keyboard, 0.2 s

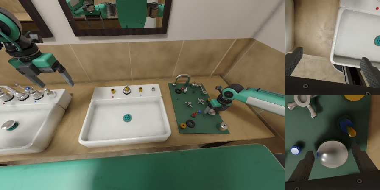R 485 590 338, 1 100 0, 100 -1 8, 72. L -362 278 289, -1 100 0, 100 1 8, 110. Base. Camera 629, 0 77 64, 100 0 0

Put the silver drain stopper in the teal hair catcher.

R> f2
